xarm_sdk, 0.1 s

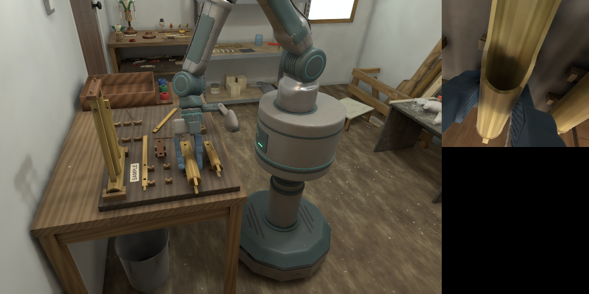R 455 268 805, -2 50 -86, -100 -5 -1, 36. Base. Camera 515 975 1356, -15 -81 -56, -98 18 2
arm.set_servo_cartesian([455.2, 268.4, 805.1, -179.5, 30.2, -86.7])
arm.set_gripper_position(339)
base.move(0.0, 0.0, 0.0)

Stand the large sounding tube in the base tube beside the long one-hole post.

arm.set_servo_cartesian([455.3, 268.1, 810.6, -179.5, 30.2, -86.7])
arm.set_gripper_position(265)
